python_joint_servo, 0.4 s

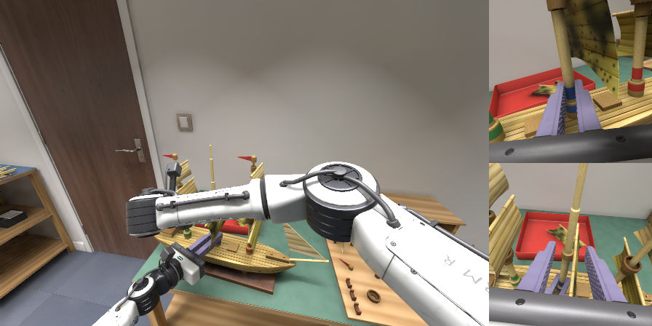R joints 97 -10 -105 69 45 -94 -73, 639 17 284, 78 -37 -51, -43 -90 0, 47. L joints 33 21 -49 73 -42 8 80, 663 10 132, 74 -67 -9, -67 -74 0, 15. Torso joints 389. Base. Camera 161 -14 623, 91 -14 -40, -15 -99 0
right.servo_j([1.697, -0.171, -1.834, 1.206, 0.787, -1.633, -1.278])
right.gripper.move(0.047)
left.servo_j([0.576, 0.374, -0.854, 1.268, -0.740, 0.142, 1.392])
left.gripper.move(0.015)
torso.move(0.389)
base.move(0.000, 0.000, 0.000)

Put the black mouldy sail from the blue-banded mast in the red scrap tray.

right.servo_j([1.691, -0.171, -1.836, 1.206, 0.783, -1.631, -1.274])
left.gripper.move(0.000)
